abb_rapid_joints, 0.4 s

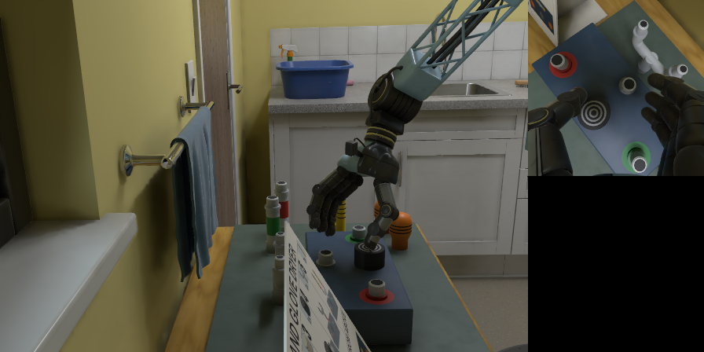R joints -42 48 -53 124 -71 -49 150, 717 56 156, 48 26 -84, 50 -86 2, 89, tips 0 -57 176, 30 55 178, 0 56 178, -30 55 178. Torso joints 523. Camera 1135 987 577, -25 -92 -29, -96 27 -3
MoveAbsJ [-41.6,48.0,-53.5,124.4,-71.2,-48.8,150.1], vmax, fine, tool0;
g_MoveTo 89.5;
Set_thumb [0.0,-56.8,175.9];
Set_index [30.3,54.6,178.3];
Set_middle [0.0,56.0,178.0];
Set_ring [-30.3,54.7,178.3];
Set_torso [523.3];

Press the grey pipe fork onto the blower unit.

MoveAbsJ [-47.4,49.7,-52.8,127.1,-45.2,-39.3,153.3], vmax, fine, tool0;
g_MoveTo 89.3;
Set_thumb [0.0,-56.8,176.0];
Set_middle [0.0,55.1,178.0];
Set_ring [-30.3,55.0,178.4];
